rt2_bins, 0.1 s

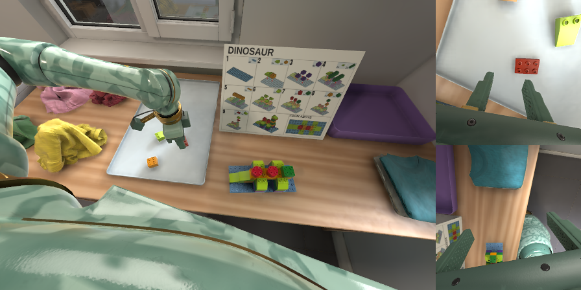R 417 -488 356, 0 0 -100, -85 -53 0, 110. L 381 218 84, 1 -2 -100, 87 50 0, 44. Base. Camera 176 20 507, 46 15 -87, 31 -95 0

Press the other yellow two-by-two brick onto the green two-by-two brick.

0 128 128 128 128 128 128 0 123 143 124 128 128 129 153 128 128 128
